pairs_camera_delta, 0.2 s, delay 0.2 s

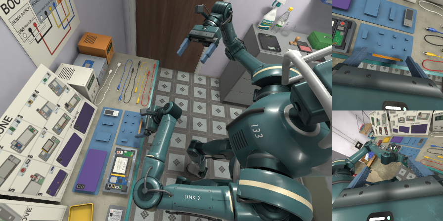R 95 -208 627, -56 83 -3, -65 -42 63, 110. L -122 67 784, -70 31 64, 11 -84 53, 110. Base. Camera 750, 14 -51 -85

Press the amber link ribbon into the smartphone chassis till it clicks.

R: position x=+0 y=+0 z=+0 | L: position x=-2 y=+5 z=+9 rotation rx=+0.0 ry=+0.0 rz=+0.1
